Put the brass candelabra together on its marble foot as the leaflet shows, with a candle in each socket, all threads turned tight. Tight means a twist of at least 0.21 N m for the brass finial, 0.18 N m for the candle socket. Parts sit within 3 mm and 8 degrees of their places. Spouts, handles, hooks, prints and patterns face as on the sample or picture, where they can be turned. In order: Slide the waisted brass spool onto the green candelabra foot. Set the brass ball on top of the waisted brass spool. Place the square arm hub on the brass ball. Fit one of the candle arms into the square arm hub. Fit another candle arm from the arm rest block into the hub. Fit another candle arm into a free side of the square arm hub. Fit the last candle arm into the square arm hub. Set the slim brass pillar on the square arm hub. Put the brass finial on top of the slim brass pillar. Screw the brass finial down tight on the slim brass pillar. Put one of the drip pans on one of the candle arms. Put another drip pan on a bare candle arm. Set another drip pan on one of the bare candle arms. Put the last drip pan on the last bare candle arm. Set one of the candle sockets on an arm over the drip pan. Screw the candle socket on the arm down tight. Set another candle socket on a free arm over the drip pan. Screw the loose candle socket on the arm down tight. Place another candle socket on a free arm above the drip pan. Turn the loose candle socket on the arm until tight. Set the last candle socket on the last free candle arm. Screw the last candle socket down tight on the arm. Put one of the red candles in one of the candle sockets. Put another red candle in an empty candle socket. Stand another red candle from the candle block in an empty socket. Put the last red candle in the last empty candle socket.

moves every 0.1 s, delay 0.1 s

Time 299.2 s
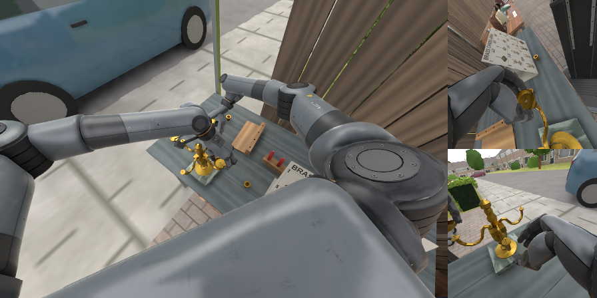C559 R491641359503570429400500496026t516526624i525568625m506568625r487540567e550567330 L497626313498600502411497545044t517484624i526424624m506424624r487458557e408550281 E477559

L500513499501500500500e502506500
L500510499
L500507499
L500503500
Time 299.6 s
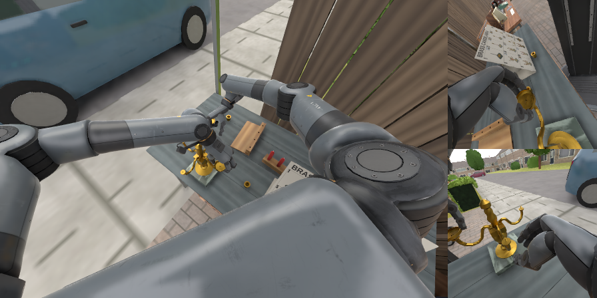C559 R491642359503570429400500496026t516526624i525568625m506568625r487540567e550567330 L498632313497600504411496545044t517484624i526424624m506424624r487458557e408553281 E477559

L500501500
hold
L500500500
hold
L500502500
L500504500
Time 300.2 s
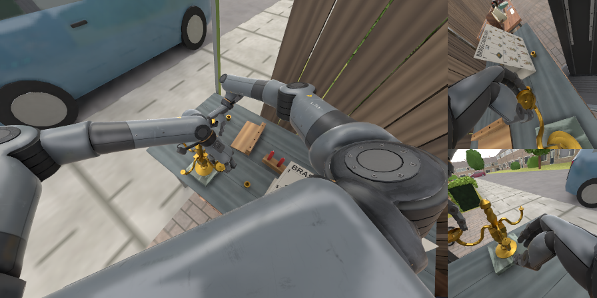C559 R491642359503570429400500496026t516526624i525568625m506568625r487540567e550567330 L497632313497600504411496545044t517484624i526424624m506424624r487458557e409553281 E477559

hold
L500501500
Lt502489499i499506500r500499499
hold
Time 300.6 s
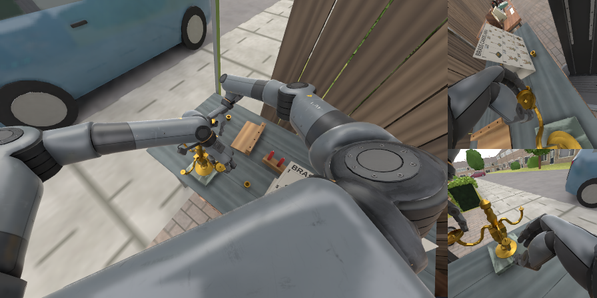C559 R491642359503570429400500496026t516526624i525568625m506568625r487540567e550567330 L498633313497600504411496545044t517484624i526424624m506424624r487458557e409554281 E477559

hold
hold
L499500499
hold
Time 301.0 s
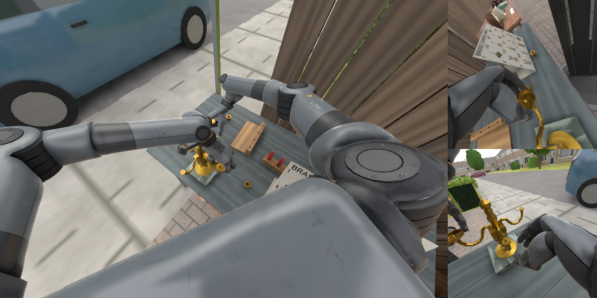C559 R491642359503570429400500496026t516526624i525568625m506568625r487540567e550567330 L498633313497600504411496545044t518484624i526424625m506424624r486457556e409554281 E477559

hold
hold
Lt500494500i500503500m500503500
Lt500499500i500501500m500501500
Lt500501500i500499500m500499500
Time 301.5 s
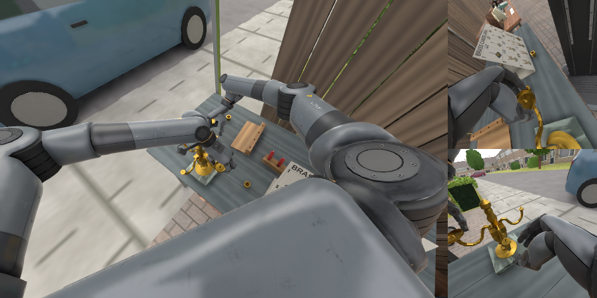C559 R491642359503570429400500496026t516526624i525568625m506568625r487540567e550567330 L497633313497600504411496545045t517485624i526423625m506423625r486457556e409554280 E477559

Lt500502500i500498500m500498500
Lt500502500i500497500m500497500
Lt500503500i500497500m500497500
Lt500507500i501492500m500492500r500501504
Lt500508500i501491500m500491500r500501505
